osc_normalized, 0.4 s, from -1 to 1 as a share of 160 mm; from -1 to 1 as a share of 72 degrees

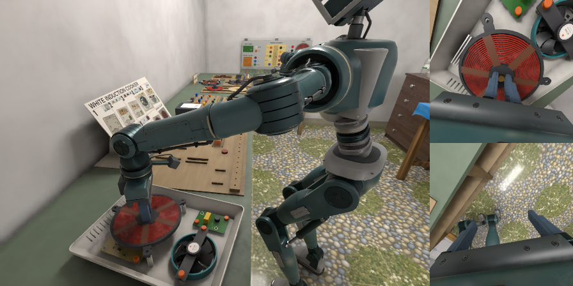R 378 -282 922, 0 0 -100, 0 -100 0, 110. L 238 684 855, -1 0 -100, -80 60 1, 15. Base. Camera -173 859 1275, 61 -64 -47, -73 -68 -1

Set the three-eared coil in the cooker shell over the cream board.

[0.000, 0.000, 0.000, 0.000, 0.000, 0.000, -1.00, -0.001, -0.003, -0.096, -0.007, -0.010, 0.008, 0.85, 0.000, 0.000, 0.000]
